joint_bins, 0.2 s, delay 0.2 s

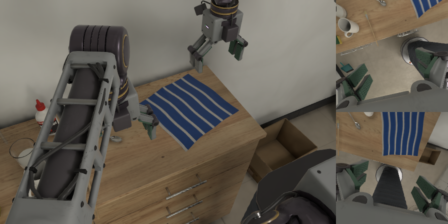R joints 119 10 -92 81 -63 97 -108, 501 86 1230, 0 0 -100, 0 -100 0, 112. L joints 28 118 -3 124 126 -97 28, 357 405 1229, 0 0 -100, 0 -100 0, 112. Torso joints 361. Camera 2 458 1707, 61 -27 -75, -42 -91 -1

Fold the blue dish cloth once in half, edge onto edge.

126 133 124 134 127 124 141 223 138 122 114 137 120 131 119 255 128
